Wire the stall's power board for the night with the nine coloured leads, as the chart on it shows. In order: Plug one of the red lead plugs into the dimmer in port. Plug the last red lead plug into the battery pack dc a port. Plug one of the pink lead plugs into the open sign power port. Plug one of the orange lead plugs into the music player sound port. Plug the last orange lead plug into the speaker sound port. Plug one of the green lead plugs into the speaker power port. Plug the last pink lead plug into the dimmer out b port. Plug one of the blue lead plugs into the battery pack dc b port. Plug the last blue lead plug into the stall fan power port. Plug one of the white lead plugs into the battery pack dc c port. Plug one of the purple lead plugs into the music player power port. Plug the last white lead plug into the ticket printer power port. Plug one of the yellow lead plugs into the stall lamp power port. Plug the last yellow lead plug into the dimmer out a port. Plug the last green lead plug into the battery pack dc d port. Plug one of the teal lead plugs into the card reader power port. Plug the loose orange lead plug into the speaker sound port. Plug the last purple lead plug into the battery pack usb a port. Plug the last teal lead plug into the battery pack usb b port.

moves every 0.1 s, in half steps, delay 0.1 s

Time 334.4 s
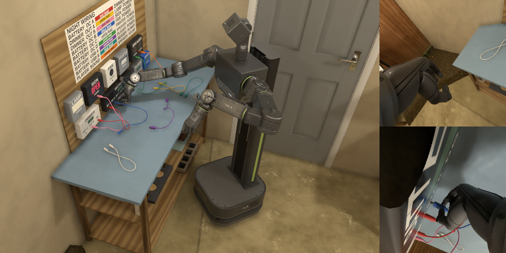C540 R399823688439516422511599512000t514530590i516547591m505537553r491535547l482535543e497785733 L511767559490599510570500572012t514478591i514443591m505464562r492466556l482467550e598728533

R485498507
R485498507
R483498508
R482496510
hold
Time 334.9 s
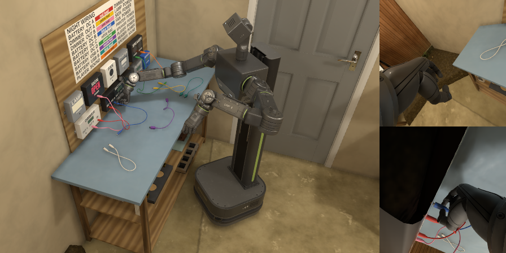C540 R397823688439517422511599513000t511530589i515547591m505537553r491535547l482535543e495784731 L511767559490599510570500572012t514478591i514443591m505464562r492466556l482467550e598728533

Rt508521485r500501500
R497498503
R500498502
R504498501
R506498501
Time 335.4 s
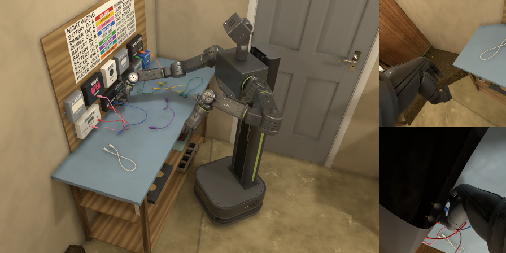C540 R396823688439517422511599513000t512530589i515547591m505537553r491536547l482535543e495784731 L511767559490599510570500572012t514478591i514443591m505464562r492466556l482467550e598728533

R506498501
hold
hold
hold
Rt503512493i502488492
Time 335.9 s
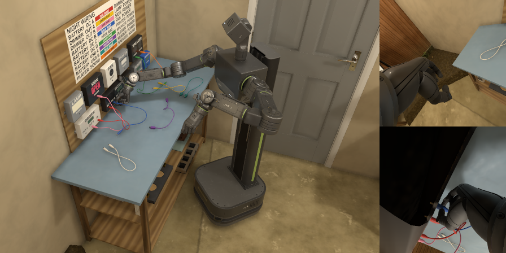C540 R397823688439517422511599513000t514530590i516547591m505537553r491536547l482535543e495784732 L511767559490599510570500572012t514478591i514443591m505464562r492466556l482467550e598728533

Rt499500500i500499500
Rt500499500i500501500
R502498500t500499500i499501500
Rt500499499i499502499
Rt500498499i499502499
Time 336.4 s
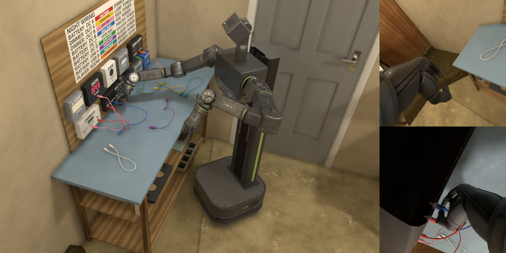C540 R397823689439517422511599513003t513527590i516549592m505537553r491536547l482535543e495784732 L511767559490599510570500572012t514478591i514443591m505464562r492466556l482467550e598728533

Rt500492501i499509499m500499504r500500502l500500502
Rt500487501i499513500m500500505r500499503l500499502
Rt500492500i499510500m500500505r500498506l501498505
Rt500497500m500500505l500499503
Rm500500505r500500503
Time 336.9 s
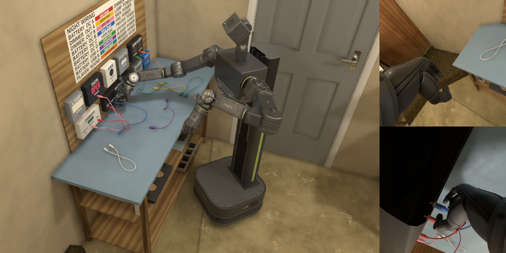C540 R397823688439517422511599513020t513516590i514561591m505537557r491535550l482534545e495784732 L511767559490599510570500572012t514478591i514443591m505464562r492466556l482467550e598728533

Rr500500502l500500501
Rm500500502r500500502
Rl501500501
R504498501l500500501
R506498501r500500501l500500501
R513498501l500500501
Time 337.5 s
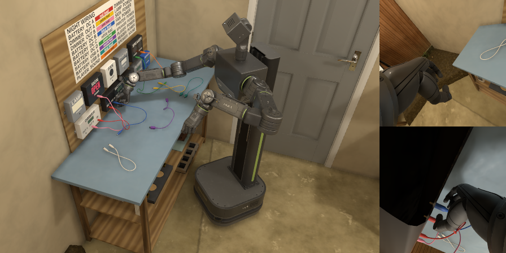C540 R397823688439517422511599513019t513517590i514562591m505537562r492534555l482533548e496784732 L511767559490599510570500572012t514478591i514443591m505464562r492466556l482467550e598728533

R519498502
R528498506l501500501
R538498512
R549496517t501505500i500495500
R559492524502498502500e541496562
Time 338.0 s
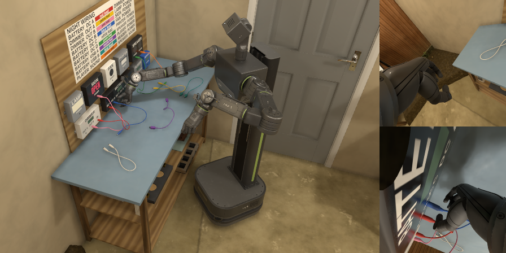C540 R401823689439517423511599513019t513517590i514562591m505537562r492534556l482533550e499785737 L511767559490599510570500572012t514478591i514443591m505464562r492466556l482467550e598728533

R567484522506494507500e543488570
R571474513513486511500i500497500
R570462494521478520500t500501500
R566450473529472530500t500499500i500500501
R558444450539468536500t500504498i501494498m500500499r500500499
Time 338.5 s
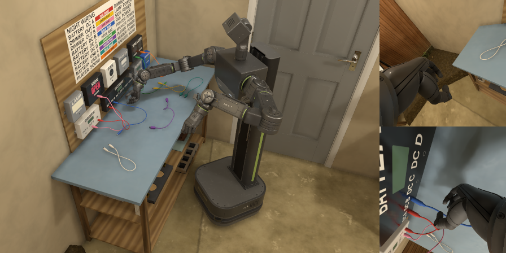C540 R414819692442519421504598520011t514522591i514556591m505537562r492534556l482533550e508783751 L511767559490599510570500572012t514478591i514443591m505464562r492466556l482467550e598728533

R550446433547468536500t500501500i500499500m500500501r501500500
R542454423555468533500t501504499i501495498m500500499r500500499
R531466421557470526500t500499501i499502501m500500501r500500501
R524476425557472516500
R515484433555474508500
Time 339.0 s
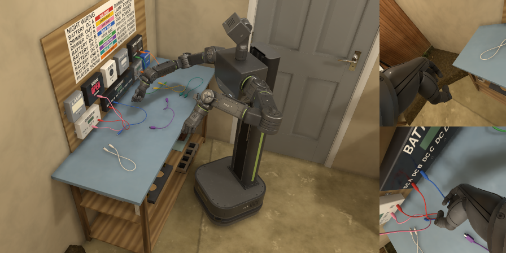C540 R425810679455536418475583550007t515525590i515553591m505536562r492534555l482533550e506779752 L511767559490599510570500572012t514478591i514443591m505464562r492466556l482467550e598728533

R509488441551476501500i500501500e444496433
R505492450547476498500e445484439
R502492454542476496500r500500499e444468445
R500492457540474497500e440444452
R496494456540474497500e434420452
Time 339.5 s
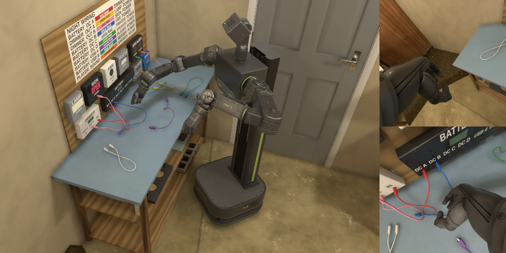C540 R427809666469564430462559571010t514523591i515555591m505536563r492534556l482533550e495778739 L511767559490599510570500572012t514478591i514443591m505464562r492466556l482467550e598728533

R492496455543472498500e432404444
R485504450548472501500e438412426
R476516442552468504500e445424402
R469532437553470508500e457448385
R463548435550472513500e469466372
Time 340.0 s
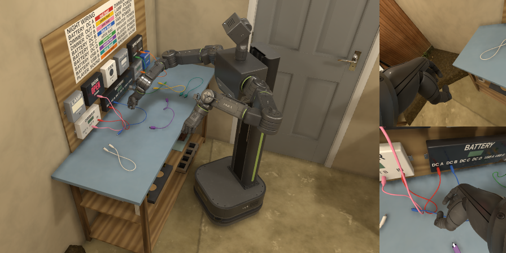C540 R425811656482584449447535577010t514523591i515555591m505536563r492534555l482533550e482761726 L511767559490599509570500572012t514478591i514443591m505464562r492466556l482467550e598728533

R460562441540480515500e481482373
R460572452531486518500e497508386
R465572465520494518500e507526404
R474566475510498516500
R482552486503502514500
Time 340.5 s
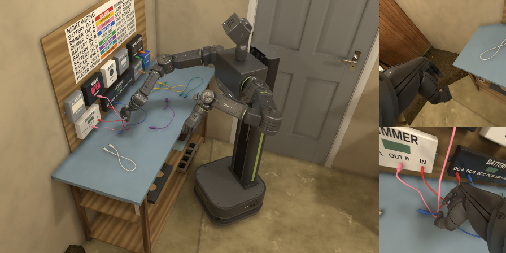C540 R415824645479594472434507575010t514523591i515555591m505536563r492534555l482533550e477758702 L511767559490599510570500572012t514478591i514443591m505464562r492466556l482467550e598728533

R490538492
R497526495
R500514498498502502500
R502506500
hold
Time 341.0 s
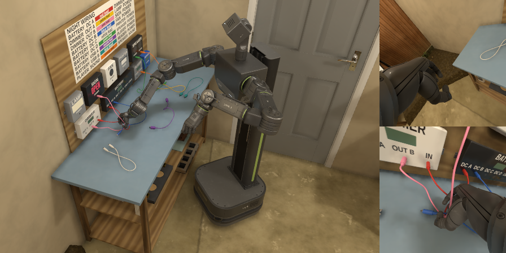C540 R412831643474593474434502575010t514523591i515555591m505536563r492534555l482533550e479763695 L511767559490599510570500572012t514478591i514443591m505464562r492466556l482467550e598728533

hold
R500504500500494500500
R496510499500488500500
R490520494500476502500
R486528491500466502500
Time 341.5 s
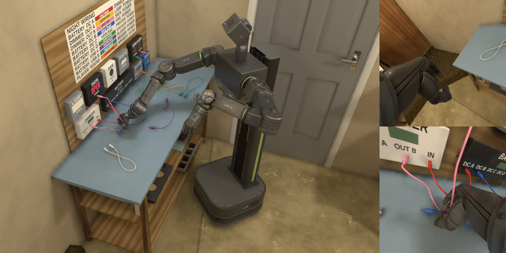C540 R412833642474593473432502573010t514523591i515555591m505536563r492534555l482533550e479763695 L511767559490599510570500572012t514478591i514443591m505464562r492466556l482467550e598728533

R483532489500464502500
R484536491498466500500
R488534494498476500500
R493530497498484500500
R500522500
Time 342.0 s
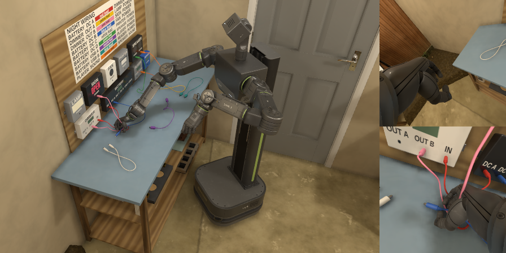C540 R408840640481593468417502556010t514523591i515555591m505536563r492534555l482533550e481767694 L511767559490599510570500572012t514478591i514443591m505464562r492466556l482467550e598728533

R502516500
R502508502
hold
Rr500500501
Rt500503500i500498501
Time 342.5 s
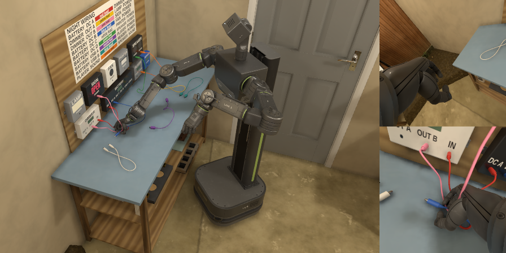C540 R408843640481593467416502554010t514523591i515555591m505536563r492534555l482533550e482769693 L511767559490599510570500572012t514478591i514443591m505464562r492466556l482467550e598728533

Rt500505500i500496501
Ri500495500
Ri500495500r500500499
Ri501495500
Rt500501500i500495500
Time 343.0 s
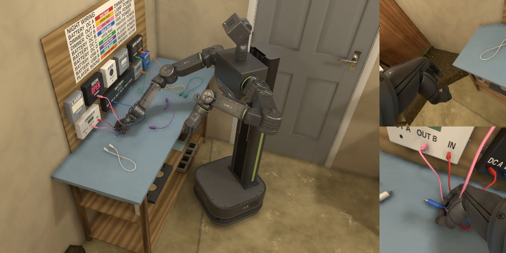C540 R408843640481593467416502554003t514528591i515551592m505536563r492534556l482533550e482769693 L511767559490599510570500572012t514478591i514443591m505464562r492466556l482467550e598728533

Rt500501500i500495500
Rt500503500i500495500
Rt500504500i501495500
Rt500504500i501495499
Rt501504497i501495497m500500499
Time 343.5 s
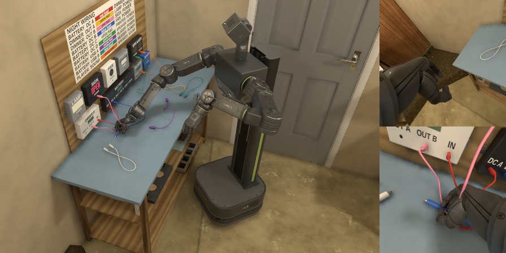C540 R408843640481593467416502554000t514531591i516546592m505536563r492534555l482533550e482769693 L511767559490599510570500572012t514478591i514443591m505464562r492466556l482467550e598728533

Rt502514491i503486490m500500498r500500498l500500498
Rt504522484i505479483m500500497
Rt504524482i505478481m500500497r500500497
Rm500500497l500500498
Rm500500497r500500498
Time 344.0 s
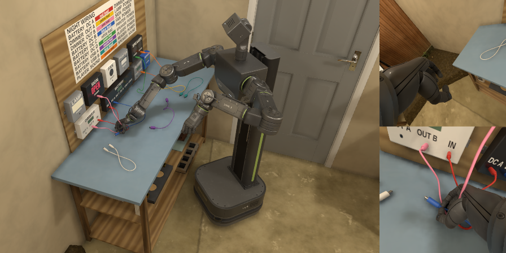C540 R408843640481593467416502554000t515532590i516544591m505536559r492534553l482533548e482769693 L511767559490599510570500572012t514478591i514443591m505464562r492466556l482467550e598728533

Rr500500498l501500498
Rm500500497r500500498l501501498
Rr500500498
hold
Rm500500498r500500498l500500498
Rt503521485i505480484m500500499l500500499
Rt501510493i502491493m500500502r500500501l500500501
Rt500496500i500505499m500499506r500500505l500499505
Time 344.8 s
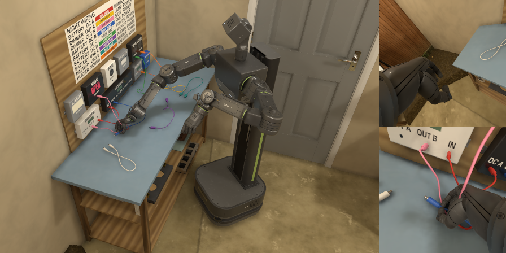C540 R408843640481593467416502554000t515533590i516545591m505537554r492534549l482534544e482769693 L511767559490599510570500572012t514478591i514443591m505464562r492466556l482467550e598728533

Rt499491500i498511500m500500508l500499504
Rt499490501i498512501
Ri498511501r499500503l500500501
Rt500497500i499508501l500500502
hold
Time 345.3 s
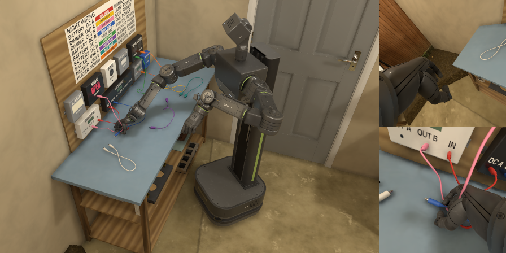C540 R408843639481593467416502554010t514523591i515555591m505536562r492533554l482533548e482769693 L511767559490599510570500572012t514478591i514443591m505464562r492466556l482467550e598728533

Rt500501500
hold
R500498502i499501501
R500494502i499501502r501501500
R503484503i499500502
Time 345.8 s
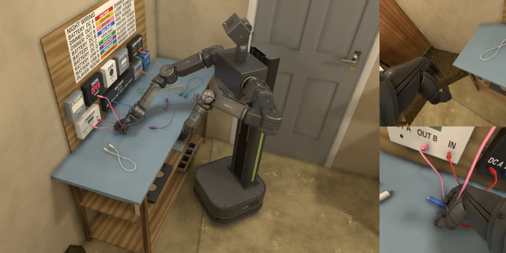C540 R408843640481593467416502554011t514523591i514558591m505537563r491533556l482533550e482769693 L511767559490599510570500572012t514478591i514443591m505464562r492466556l482467550e598728533

R504470507i500499501e489478515
R507458513500500500500
R510452516i500498499r499500500
R512456518i500498499
R510462516
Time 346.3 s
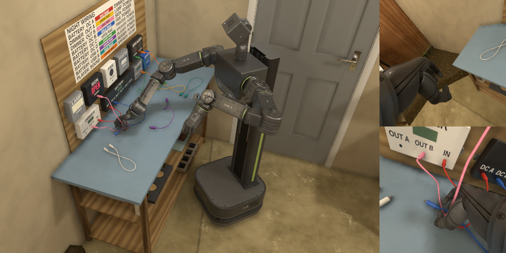C540 R409836641481593467416501554011t514523591i514557592m505536563r492534556l482533550e480765698 L511767559490599510570500572012t514478591i514443591m505464562r492466556l482467550e598728533

R507474513
hold
hold
hold
Rr501499500
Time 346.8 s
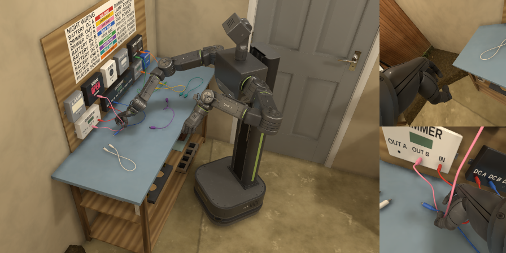C540 R410832643481593467416502554010t514524591i514556592m505536563r491534556l482533550e478762703 L511767559490599510570500572012t514478591i514443591m505464562r492466556l482467550e598728533

hold
R502498502
R508496500
R514494497r499501500
R523488495
R536482494t500502500i500498500
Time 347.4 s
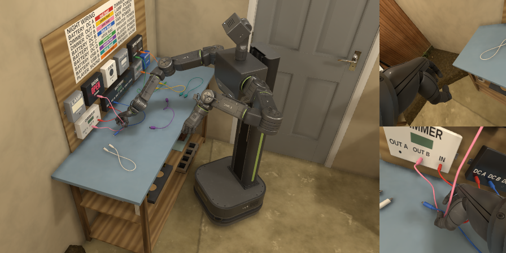C540 R412832642481593467416502554010t514524591i514556592m505536563r492534555l482533550e478762703 L511767559490599510570500572012t514478591i514443591m505464562r492466556l482467550e598728533

R549472491t501504498i501495498m500500499r500500499
R561460490t500501500i500498500m499500500r501500500
R564444492498500500500t500503500i500495500m499500500r501500500e495470530
R560430494496498501500i500496501m500500501r500500501e493462534
R547414498493496504500e494456538
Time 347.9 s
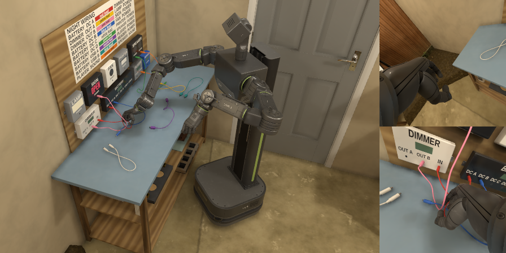C540 R422824640480592467416502554005t514526590i515552592m505536562r492534555l482533550e478758708 L511767559490599510570500572012t514478591i514443591m505464562r492466556l482467550e598728533

R535404500489494507500t500502500i500497500r499500500e497458542
R519402502487494507500t500503500e499458541 Le498506498
R511410504487494507500t501503498i501495497m500500499r500500499
R505430503489494505500t502511494i503488493m500500498r500500498l500500498
R502448502493496504500t500500499i500499500m500501500r501500500l500499500
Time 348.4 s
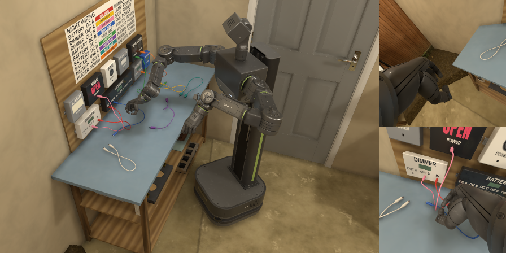C540 R428805640477588459414501551000t515531589i516546590m505536562r492534555l482533550e477750717 L511767559490599510570500572012t514478591i514443591m505464562r492466556l482467550e598729533

Rt501505498i501496499m500500499r500500499l500500499
R500486502t499497502i499505503m500500501r500500501l500500501
Ri499504502m500500501
hold
hold
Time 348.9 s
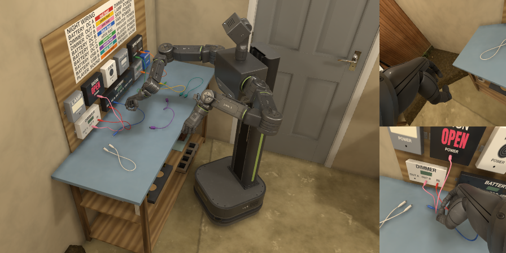C540 R428800640477587457413502549000t515531589i516547591m505536562r492534555l482533550e477747719 L511767559490599510570500572012t514478591i514443591m505464562r492466556l482467550e598729533

Rt500500501
R501504504
R502524518500498498500
R502562543503494495500e512540534
R503602577505490493500e526568560
R508630607508486492500e541584581
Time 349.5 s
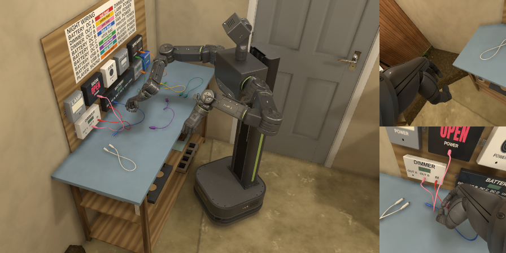C540 R428806644479588457412503548000t515531591i515548592m505537563r492534555l482533550e478750721 L511768559490599510570500572012t514478591i514443591m505464562r492466556l482467550e598729533

R515638630513484495500e552580591
R522626630516484496500e555566586
R521596610514488499500e547544569
R516556572510492500500e530524542
R510526535e515512519
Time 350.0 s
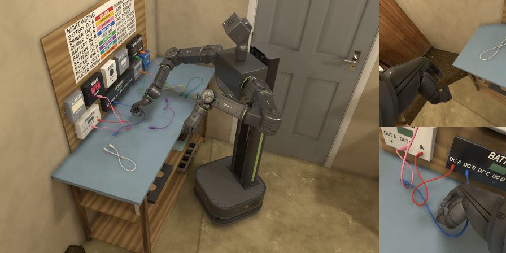C540 R431832668487592463408502539000t515531591i515548592m505537563r492534555l482533550e488764739 L511767559490599510570500572012t514478591i514443591m505464562r492466556l482467550e598729533

hold
R502502502
hold
hold
R502504502
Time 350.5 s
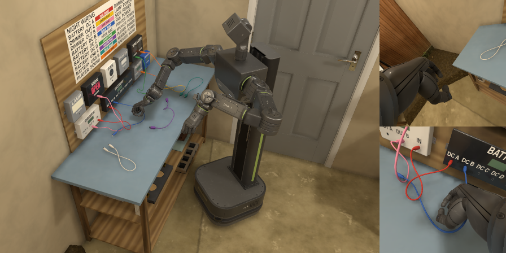C540 R432834671487593465407502538000t515531591i515548592m505537563r492534555l482533550e490766741 L511767559490599510570500572012t514478591i514443591m505464562r492466556l482467550e598729533

R502512502
R502526500
R500534500
R500540500
R502540502
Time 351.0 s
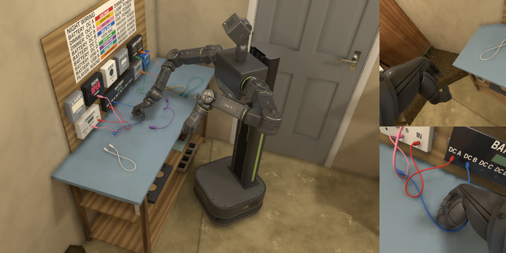C540 R432838671487593465407502538000t515531591i515548592m505537563r492534555l482533550e490768740 L511767559490599510570500572012t514478591i514443591m505464562r492466556l482467550e598729533

R505530505
R510518508
R522508517
R532502525
R542502531
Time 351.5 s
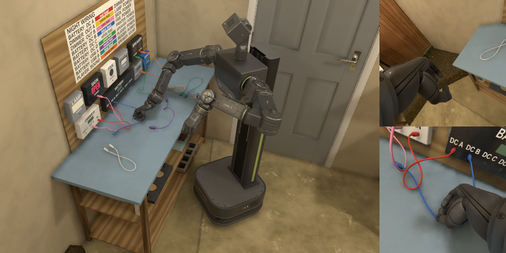C540 R434843672487593465407502538000t515531590i515548592m505537563r492534555l482533550e491770740 L511767559490599510570500572012t514478591i514443591m505464562r492466556l482467550e598729533

R545502537
R547502536l501500500
R548502538t500499500e518484535
R550502538i500501500
R552502537
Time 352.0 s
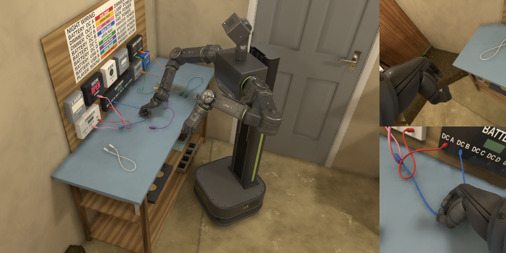C540 R443843679487593465407501537000t514532590i515548592m505537563r492534555l483533550e495768748 L511767559490599510570500572012t514478591i514443591m505464562r492466556l482467550e598729533

R554502539t500498501l500499500
R556502538
R556502538
R554500539498504500500
R552502537
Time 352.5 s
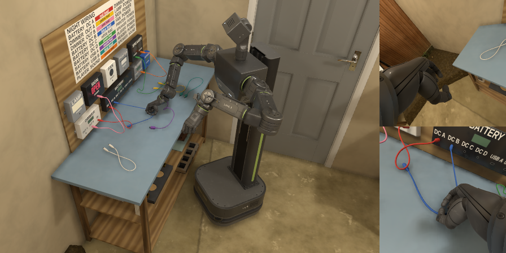C540 R453843687488593465407502537000t515532590i515548591m505537563r492534556l482533550e500765755 L511767559490599510570500572012t514478591i514443591m505464562r492466556l482467550e598729533

R547502536
R547502534t500497502
R542498531
R527492518i500499500
R512484506t499494503i500497499
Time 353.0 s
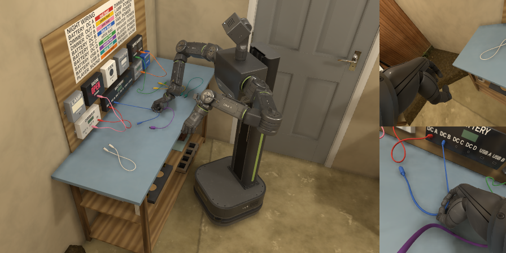C540 R462843694487593465407502538000t515533589i516551592m505537563r492534556l482532550e505761761 L511767559490599510570500572012t514478591i514443591m505464562r492466556l482467550e598729533

R499468494
R490452490t500499500
R490452492t500502499
R492460494
R497476497t500502499
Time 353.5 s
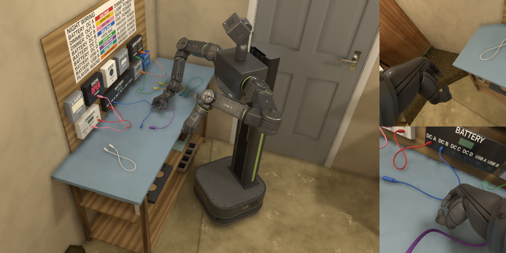C540 R461836693487593465408502538000t515529591i516548591m505537563r492534556l482532550e506758763 L511767559490599510570500572012t514478591i514443591m505464562r492466556l482467550e598729533

hold
hold
hold
R500494502t500497500i499503500
R500486500
R497470497500498500500t500493500i499507500
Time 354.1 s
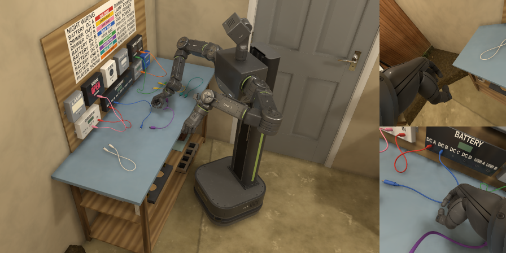C540 R461833693487593464408502538001t515529591i515549591m505537563r492534556l482532550e506757763 L511767559490599510570500572012t514478591i514443591m505464562r492466556l482467550e598729533

R491454490500494500500
R482432475500490500500
R470418460500484500500
R454410441500480500500
R441414423500474500500e462496470
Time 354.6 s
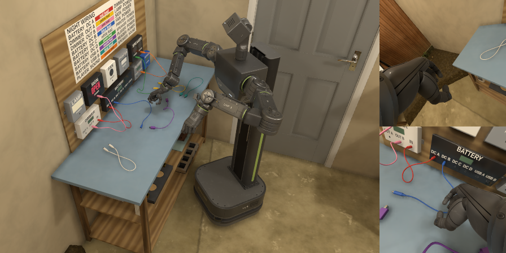C540 R457821688490593464405502532010t514523591i514555591m505537563r492534556l482532550e506754764 L511767559490599510570500572012t514478591i514443591m505464562r492466556l482467550e598729533

R437438412500472500500e447506448
R436468408500472502500
R443506412498474502500
R454540424498478502500
R469568444498484500500
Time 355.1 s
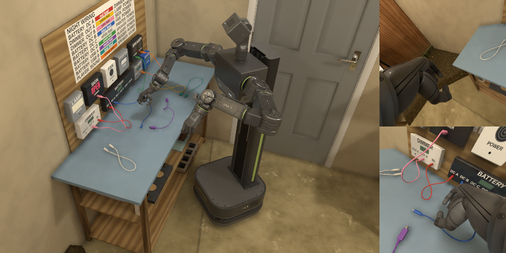C540 R443813670497593463401502513010t515523591i514555591m505537563r492534556l482532550e496756754 L511767559490599510570500572012t514478591i514443591m505464562r492466556l482467550e598729533

R483582461500490500500
R493580477
R499568486
R501550494
R502532498
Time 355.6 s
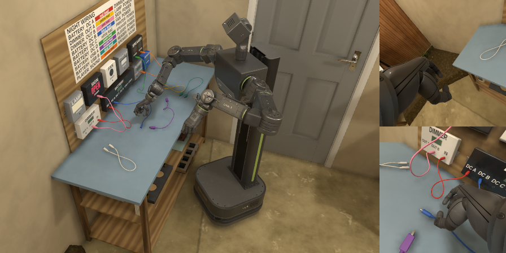C540 R440829663500593463400503507010t515523591i514555591m505537563r492534556l482532550e492764745 L511767559490599510570500572012t514478591i514443591m505464562r492466556l482467550e598729533

R502518500
hold
hold
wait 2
R502504498
R503510493500504502500
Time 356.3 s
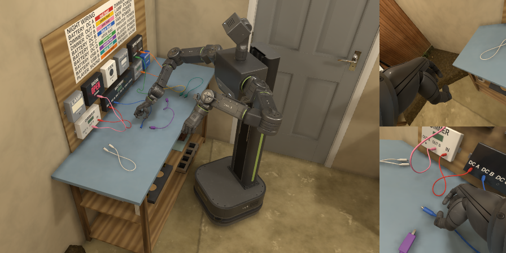C540 R440832662499593463400502507010t515523591i514555591m505537563r492534556l482532550e492766743 L511767559490599510570500572012t514478591i514443591m505464562r492466556l482467550e598729533

R501520487498506502500
R502528483498508502500e492518473
R501536479500510500500
R500538482500510500500
R501536485
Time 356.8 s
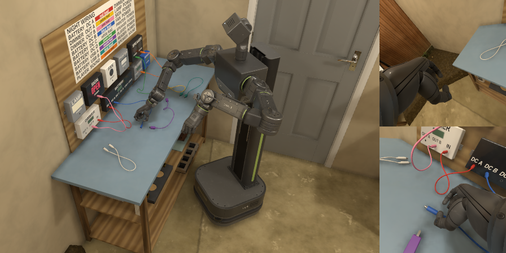C540 R440837660497593463401501511010t515523591i514555591m505537563r492534556l482532550e491769740 L511767559490599510570500572012t514478591i514443591m505464562r492466556l482467550e598729533

R502528491
R503520497
R502512500
hold
hold
